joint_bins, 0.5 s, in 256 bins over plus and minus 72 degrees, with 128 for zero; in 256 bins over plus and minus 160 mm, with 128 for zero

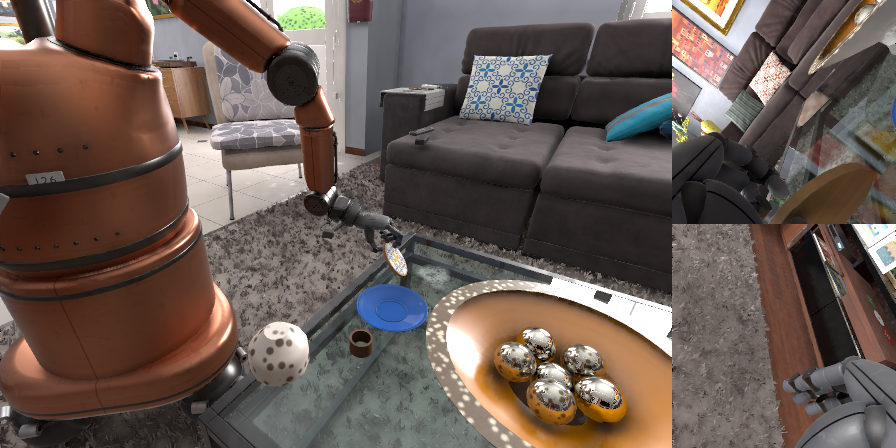R joints 18 90 32 110 29 -71 -60, 429 17 585, 0 0 -100, 100 0 0, 81, tips 13 -10 103, 18 89 104, 3 90 105, -11 90 102. L joints 89 99 -18 60 -20 -69 16, 41 650 415, 19 43 -88, -35 -81 -47, 9, tips 14 -24 91, 15 -55 92, 5 -37 62, -8 -34 55. Torso joints 7. Camera 729 413 849, -88 13 -45, 15 99 -1

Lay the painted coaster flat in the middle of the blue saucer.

128 128 128 128 128 128 128 255 128 128 128 128 128 128 128 128 128 128 128 128 128 128 128 128 128 128 128 4 128 125 128 129 134 128 128 128 129 127 128 128 128
